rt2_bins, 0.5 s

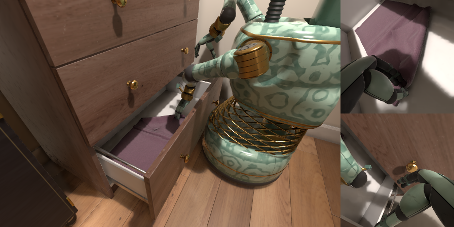R 278 -95 452, -11 -25 -96, 98 -18 -6, 81, tips 13 -10 103, 18 89 104, 3 90 105. L 362 -2 128, 14 -24 -96, -2 -97 24, 15, tips 13 -26 104, 18 -54 105, 4 -54 105. Camera 58 673 705, 38 -70 -61, -88 -47 0

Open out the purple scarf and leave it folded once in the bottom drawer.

0 128 128 128 128 128 128 0 128 128 128 128 128 128 128 128 128 128 128 135 128 127 129 181 128 129 128 128 125 128 128 126 128
